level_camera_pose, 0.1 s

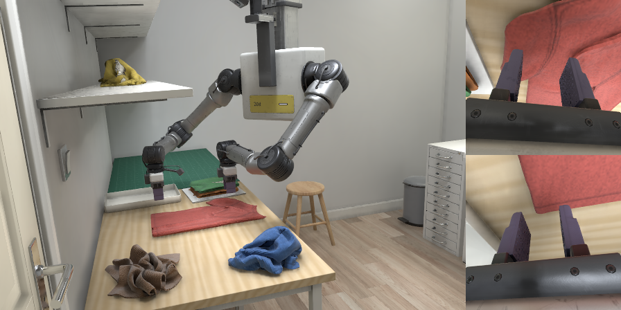R -336 486 1503, 1 100 0, 22 -1 -98, 37. L -45 499 1581, 0 100 0, 21 0 -98, 46. Base. Camera 576, -1 22 98, 100 6 0
R416622626501600500522499402037 L489625645500600500521500402046 B500500500

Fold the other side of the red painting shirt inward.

R415622627500600500522500402037 L488625646500600500521500402046 B480473500
